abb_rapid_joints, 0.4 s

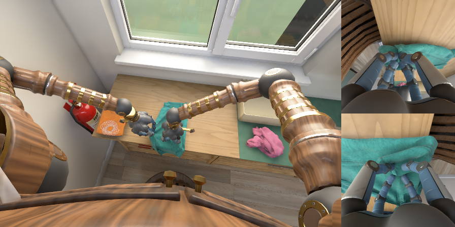R joints 13 70 -128 104 57 -59 -27, 427 56 863, 0 4 -100, -70 71 2, 34, tips 0 -27 179, 26 0 179, 0 27 179, -26 0 179. L joints 58 82 -141 123 54 -36 -56, 416 184 924, 0 -35 -94, 71 66 -24, 6, tips 0 13 179, 12 0 180, 0 -13 180, -13 -1 180. Torso joints 564. Base. Camera 101 13 1790, 46 7 -88, 15 -99 0
T_ROB_R: MoveAbsJ [12.8,70.5,-128.5,104.1,56.6,-58.9,-27.3], vmax, fine, tool0;
T_ROB_R: g_MoveTo 33.7;
T_ROB_R: Set_thumb [0.0,-26.5,179.0];
T_ROB_R: Set_index [26.4,0.2,178.8];
T_ROB_R: Set_middle [0.1,26.8,178.7];
T_ROB_R: Set_ring [-26.5,-0.1,179.1];
T_ROB_L: MoveAbsJ [58.0,81.7,-140.7,123.1,53.5,-35.9,-56.4], vmax, fine, tool0;
T_ROB_L: g_MoveTo 6.5;
T_ROB_L: Set_thumb [0.0,13.0,179.5];
T_ROB_L: Set_index [12.5,0.1,179.9];
T_ROB_L: Set_middle [0.0,-13.1,179.8];
T_ROB_L: Set_ring [-13.4,-0.6,180.1];
Set_torso [564.4];
Set_base [0.0,0.0,0.0];

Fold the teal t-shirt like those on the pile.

T_ROB_R: g_MoveTo 23.4;
T_ROB_R: Set_thumb [0.0,-21.5,179.0];
T_ROB_R: Set_index [21.4,0.2,178.8];
T_ROB_R: Set_middle [0.1,21.8,178.7];
T_ROB_R: Set_ring [-20.2,-0.1,179.1];
T_ROB_L: g_MoveTo 0.0;
T_ROB_L: Set_thumb [0.0,-14.8,160.0];
T_ROB_L: Set_index [-28.0,0.1,148.5];
T_ROB_L: Set_middle [0.1,26.4,149.3];
T_ROB_L: Set_ring [27.3,-0.4,149.4];
